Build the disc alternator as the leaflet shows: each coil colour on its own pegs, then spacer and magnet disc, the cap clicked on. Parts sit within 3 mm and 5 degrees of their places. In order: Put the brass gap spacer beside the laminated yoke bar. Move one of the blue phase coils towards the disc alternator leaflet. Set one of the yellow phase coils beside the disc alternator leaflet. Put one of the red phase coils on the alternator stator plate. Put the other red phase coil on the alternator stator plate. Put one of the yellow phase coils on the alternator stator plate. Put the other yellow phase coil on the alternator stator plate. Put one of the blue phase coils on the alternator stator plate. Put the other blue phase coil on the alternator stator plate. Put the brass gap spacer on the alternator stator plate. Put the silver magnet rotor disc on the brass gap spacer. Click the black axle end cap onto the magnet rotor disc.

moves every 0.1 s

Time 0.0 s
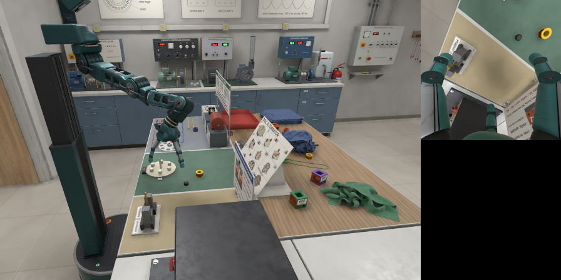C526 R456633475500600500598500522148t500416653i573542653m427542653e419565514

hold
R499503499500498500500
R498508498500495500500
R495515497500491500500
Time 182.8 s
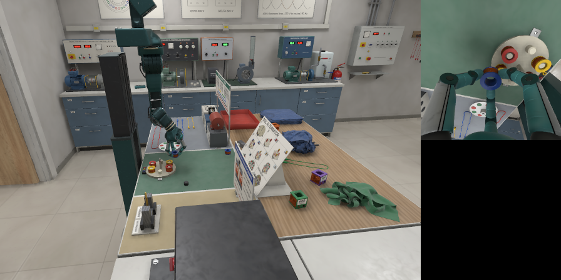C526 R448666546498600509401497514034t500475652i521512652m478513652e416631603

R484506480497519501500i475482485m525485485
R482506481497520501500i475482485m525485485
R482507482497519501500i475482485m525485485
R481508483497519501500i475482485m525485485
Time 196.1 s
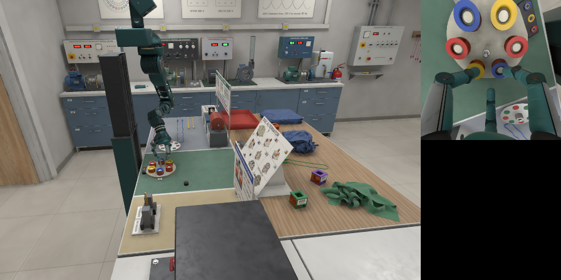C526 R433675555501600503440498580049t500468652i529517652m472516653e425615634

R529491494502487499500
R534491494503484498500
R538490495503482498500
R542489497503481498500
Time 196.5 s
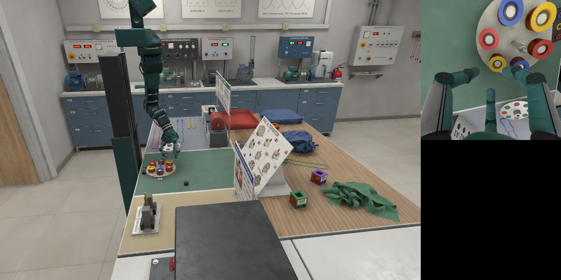C526 R446671553502600507425497566049t500467652i529517652m472516653e403622620

R545489500503481497500
R545489502503480497500
R546488505503480496500
R548486507502480496500
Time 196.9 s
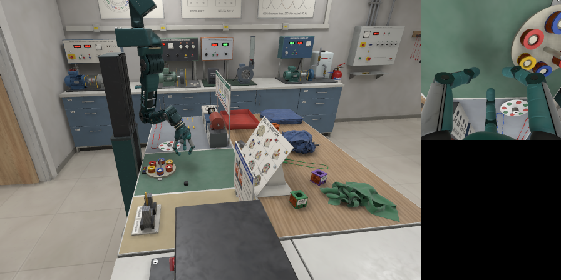C526 R464666554503599511409498542049t500467652i529516652m472516653e402629600

R548485511501481496500
R550484515501481496500
R551483518501481496500
R551482520500481496500
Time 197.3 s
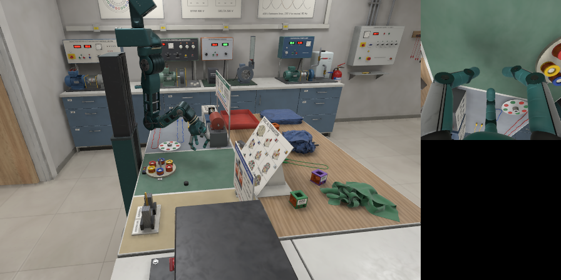C526 R485660560504599513401502515049t500467652i529516652m472516653e414634585

R550483522499482496500
R550483523499483496500
R550483524499484497500
R549483525499485497500
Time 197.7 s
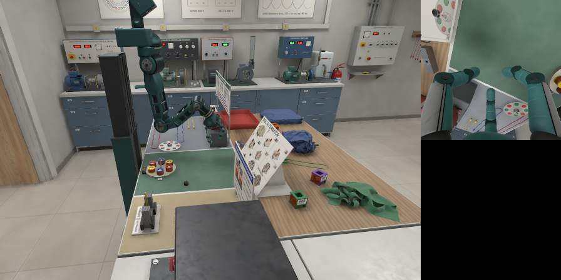C526 R506653570506599512401507490049t500467652i529516652m472516653e433633577

R549484526499485498500
R549484526499486498500
R549484526498487498500
R549484526498487498500
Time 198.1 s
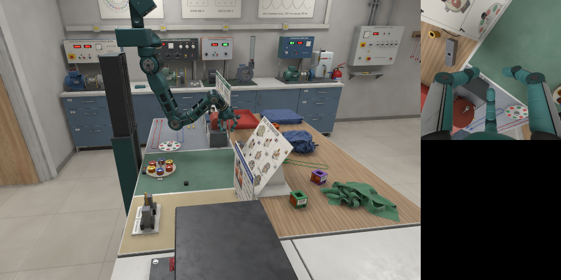C526 R526646581505599510405508469049t500467652i529516652m472516653e453628576

R549484527498487498500
R549485527498488498500
R548486527498490499500
R549486528498491500500
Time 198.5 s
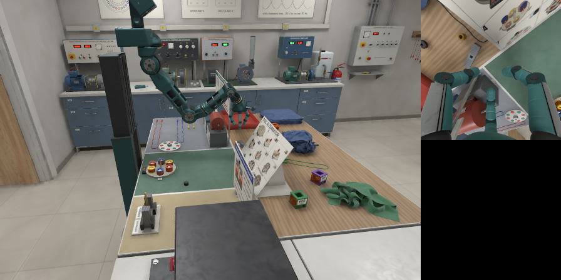C526 R547640593505600508412508453049t500467652i529516652m472516653e472618580

R549487528497492500500
R549488527497494500500
R547490526497496501500
R542491523497498502500
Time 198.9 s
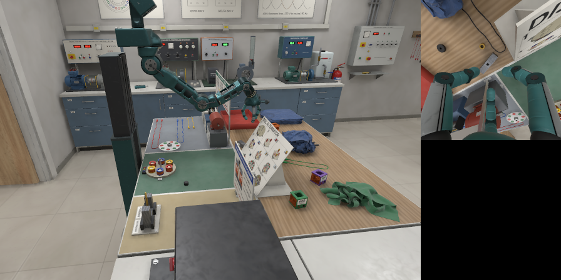C526 R566635604502600504417503445049t500467652i529516652m472516653e489601586

R533494518497500501500
R523497512498501500500
R512499505499501500500
hold
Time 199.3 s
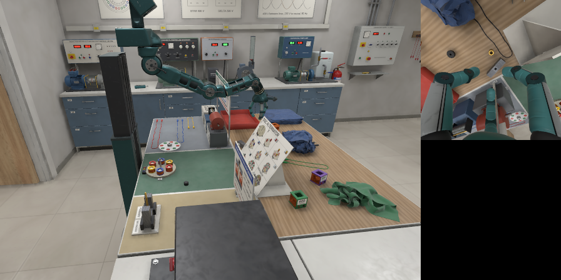C526 R577633610499600501417499445049t500467652i529516652m472516653e498587591

hold
hold
hold
hold
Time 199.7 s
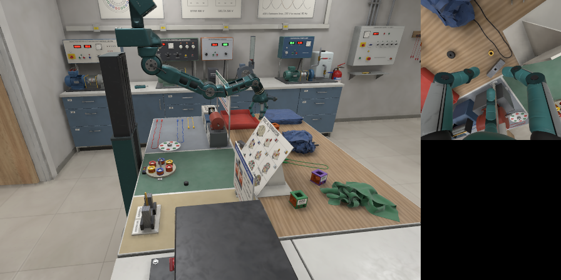C526 R577633610499600501417500445049t500467652i529516652m472516653e498587591

R500502500
R500507500e499507500
R499515500e499515500
R500522500e499521500
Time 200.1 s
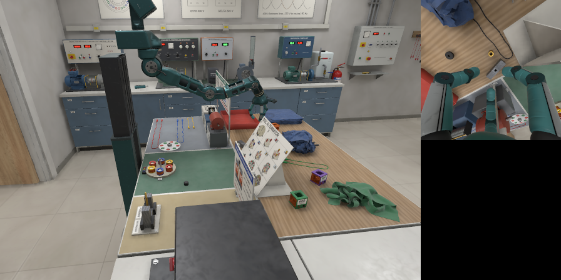C526 R576638610500600501417500445049t500467652i529516652m472516653e498590591

R501526500e499524500
R501527500e499525500
R500526500e499525500
R500524500e499524500
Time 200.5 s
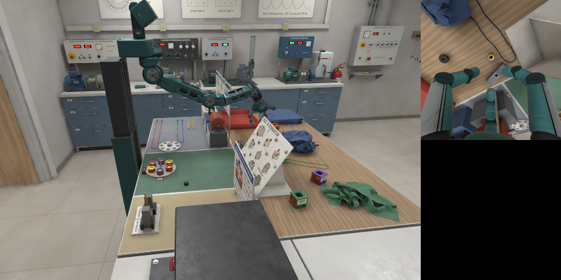C526 R577649610500600501417500445049t500467652i529516652m472516653e498600591

R499522500e499524500
R500522500e499523500
R500522500e500523500
R500523500e500523500
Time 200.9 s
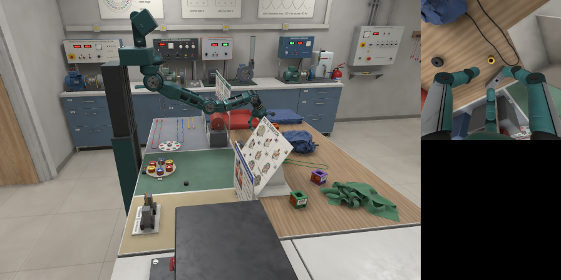C526 R577658610500600501417500445049t500467652i529516652m472516653e498610591

R500522500e500523500
R500520500e500523500
R500514500e500519501
R500507500e500511500
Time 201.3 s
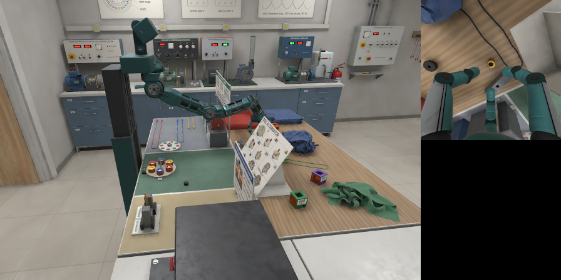C526 R577666610500600501416500445049t500467652i529516652m472516653e498619591

hold
R500500500
hold
hold
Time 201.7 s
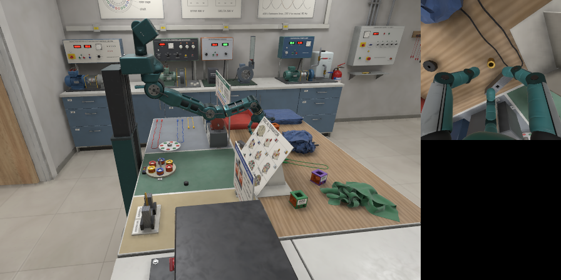C526 R577666610500600501417500445049t500467652i529516652m472516653e498620591

R500510500
R500518500
R499522500499500499500
R500519500
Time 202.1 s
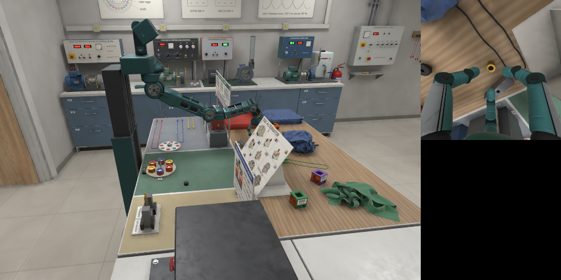C526 R577672610500600500416500445049t500467652i529516652m472516653e497621591

R500513501
hold
hold
hold
R499511499t500504500i496498500m505497500
